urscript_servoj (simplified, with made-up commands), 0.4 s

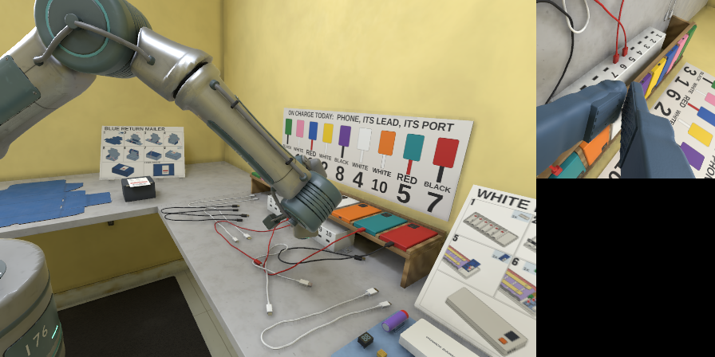R joints 10 49 84 71 68 -48, 720 93 155, 21 86 -47, -4 49 87, 2. Torso joints 143. Base. Camera 516 -496 426, 20 94 -28, 98 -20 4
servoj([0.1688, 0.8486, 1.4700, 1.2320, 1.1849, -0.8379])
rq_move(249)
set_torso([0.143])
set_base([0.000, 0.000, 0.0000])

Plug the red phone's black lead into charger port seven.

servoj([0.1306, 0.8671, 1.3602, 1.0609, 1.1946, -0.9472])
rq_move(238)
set_base([0.000, 0.000, 0.0001])
